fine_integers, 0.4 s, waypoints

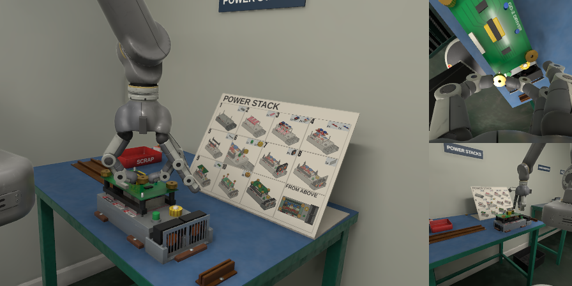R 387 -91 130, 3 1 -100, 66 -75 1, 20, tips 0 -24 158, 30 95 176, 0 19 159, -30 106 172. Base. Camera -133 -564 391, 84 49 -24, 52 -85 6
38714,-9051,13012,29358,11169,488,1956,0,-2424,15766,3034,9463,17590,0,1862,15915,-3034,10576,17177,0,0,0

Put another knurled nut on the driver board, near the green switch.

38714,-9051,11212,29361,11153,532,404,0,-2064,15639,3034,9471,17583,0,1342,15767,-3034,10751,17060,19,-1,-3
